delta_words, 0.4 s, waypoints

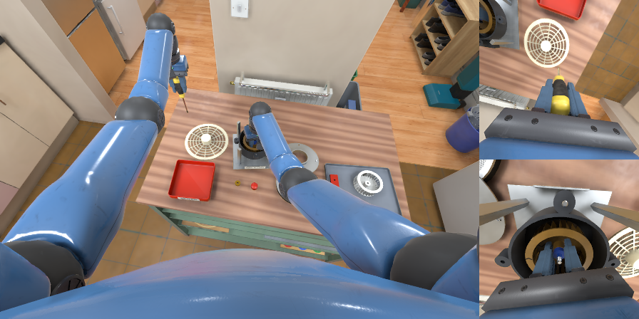R 66 807 534, -3 100 7, -96 -1 -26, 23. L -227 583 637, 0 100 0, -100 0 0, 27. Base. Head -1 61. Camera 873, 0 87 49, 100 0 0

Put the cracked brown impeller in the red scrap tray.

R right 0 tipaway 0 close 8 L right 0 close 26 B500500500
